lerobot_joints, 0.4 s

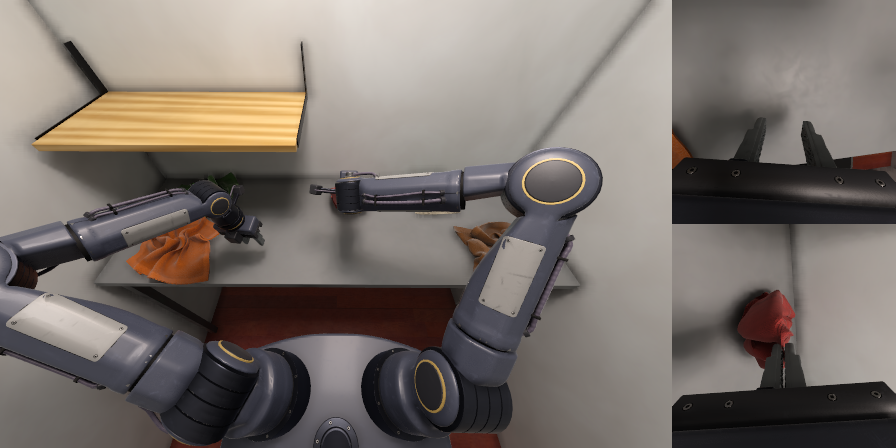R joints 2 41 44 106 -104 58 5, 567 -34 977, 76 0 -65, 65 -1 76, 3. L joints 60 37 71 113 -59 60 27, 435 256 888, 15 -12 -98, -18 -98 9, 41. Torso joints 463. Base. Head 0 52. Camera 48 1 1469, 61 0 -79, 0 -100 0
{"right_j1.pos": 2.4, "right_j2.pos": 41.4, "right_j3.pos": 44.1, "right_j4.pos": 106.3, "right_j5.pos": -104.3, "right_j6.pos": 57.9, "right_j7.pos": 5.3, "right_grip.pos": 2, "left_j1.pos": 60.2, "left_j2.pos": 37.0, "left_j3.pos": 70.9, "left_j4.pos": 112.9, "left_j5.pos": -59.1, "left_j6.pos": 60.3, "left_j7.pos": 27.2, "left_grip.pos": 38, "t1.pos": 462.6, "forward.pos": 0.0, "left.pos": 0.0, "turn_left.pos": 0.0, "pan.pos": 0.0, "tilt.pos": 52.0}

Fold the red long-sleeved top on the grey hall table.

{"right_j1.pos": 1.3, "right_j2.pos": 42.1, "right_j3.pos": 43.5, "right_j4.pos": 113.7, "right_j5.pos": -104.2, "right_j6.pos": 59.6, "right_j7.pos": 12.2, "right_grip.pos": 0, "left_j1.pos": 60.1, "left_j2.pos": 37.0, "left_j3.pos": 70.9, "left_j4.pos": 112.9, "left_j5.pos": -59.1, "left_j6.pos": 60.3, "left_j7.pos": 27.2, "left_grip.pos": 38, "t1.pos": 462.6, "forward.pos": 0.0, "left.pos": -0.1, "turn_left.pos": 0.0, "pan.pos": 0.1, "tilt.pos": 51.9}
